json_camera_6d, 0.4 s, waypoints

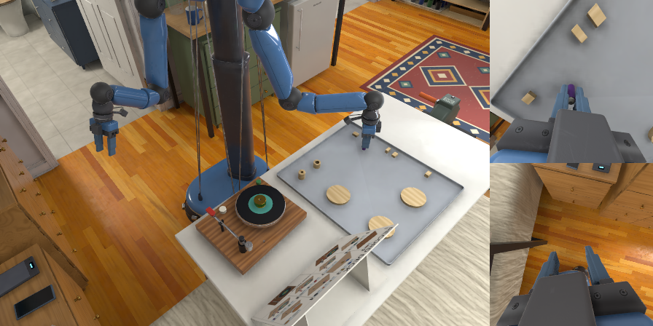R -529 -50 1340, -11 89 45, -90 -28 33, 50. L 512 -83 1493, 11 68 72, -25 72 -65, 15. Base. Camera 1109, -6 -68 -73
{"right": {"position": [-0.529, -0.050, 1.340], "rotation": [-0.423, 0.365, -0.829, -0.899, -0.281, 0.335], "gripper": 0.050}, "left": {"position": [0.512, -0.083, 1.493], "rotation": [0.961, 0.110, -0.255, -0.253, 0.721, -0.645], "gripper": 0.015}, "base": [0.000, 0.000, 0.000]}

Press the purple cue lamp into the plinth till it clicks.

{"right": {"position": [-0.529, -0.049, 1.340], "rotation": [-0.423, 0.364, -0.830, -0.899, -0.281, 0.335], "gripper": 0.050}, "left": {"position": [0.485, -0.073, 1.438], "rotation": [0.928, 0.184, -0.324, -0.355, 0.701, -0.619], "gripper": 0.000}, "base": [0.000, 0.000, 0.000]}
